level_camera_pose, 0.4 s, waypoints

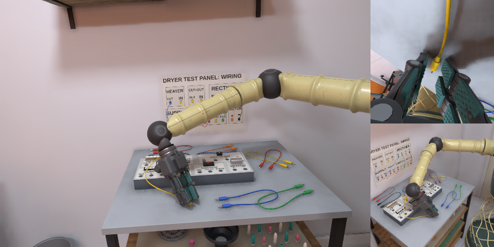R -20 469 681, 37 84 -40, 73 1 68, 24. Camera 499, -2 30 95, 100 6 0
R495617420537584460573501568024

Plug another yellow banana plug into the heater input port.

R495618420536584460573501568000
